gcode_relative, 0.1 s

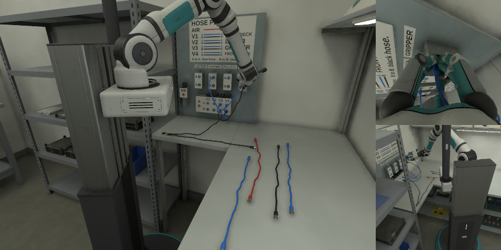R 590 555 316, 22 93 -29, -60 -11 -79, 9, tips 0 -13 147, 13 -5 147, 4 6 144, -3 17 148, -18 -6 148. Base. Camera 223 -713 530, 1 93 -37, 100 -2 -2

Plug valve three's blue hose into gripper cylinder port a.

G91 G1 X0.0 Y0.0 Z0.0 A0.0 B0.0 C0.0 S6.8
M100 (middle) 2.2 2.3 1.2
M100 (little) 1.1 1.1 0.0
